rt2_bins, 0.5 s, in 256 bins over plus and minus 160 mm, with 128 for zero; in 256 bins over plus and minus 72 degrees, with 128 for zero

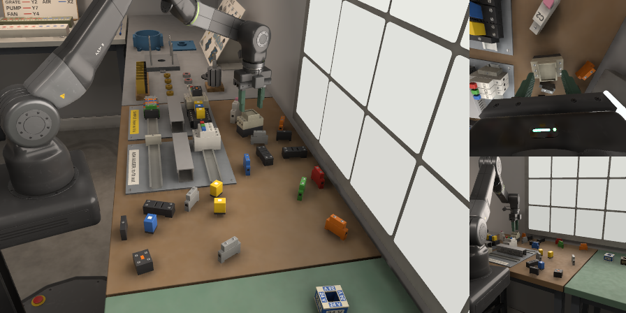R 694 85 950, 0 0 -100, 100 3 0, 55. Base. Camera 135 -936 1494, 37 76 -54, 90 -43 3

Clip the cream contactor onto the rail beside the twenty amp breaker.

0 128 128 113 128 128 128 127 128 128 128
